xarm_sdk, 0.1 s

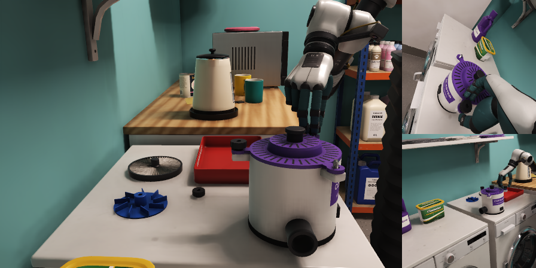R 415 -330 173, 0 1 -100, 98 -19 0, 34, tips 16 22 124, 24 71 125, 6 72 125, -10 41 59, -22 40 54. Base. Camera 1108 -275 354, -88 -38 -28, -38 92 -3
arm.set_servo_cartesian([414.8, -330.4, 172.8, 179.9, -0.4, 79.0])
arm.set_gripper_position(304)
arm.move_thumb(15.9, 22.0, 124.3)
arm.move_index(23.7, 71.1, 125.3)
arm.move_middle(6.5, 71.6, 125.0)
arm.move_ring(-9.5, 40.9, 59.2)
arm.move_little(-21.5, 40.2, 53.9)
base.move(0.0, 0.0, 0.0)

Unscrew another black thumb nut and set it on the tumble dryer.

arm.set_servo_cartesian([415.7, -331.1, 172.3, 180.1, -0.1, 53.4])
arm.set_gripper_position(213)
arm.move_thumb(14.9, 27.7, 124.3)
arm.move_index(23.7, 66.2, 125.3)
arm.move_middle(6.5, 66.3, 125.0)
arm.move_ring(-9.5, 40.0, 65.6)
arm.move_little(-21.5, 39.2, 59.3)
base.move(-0.1, 0.0, 0.0)
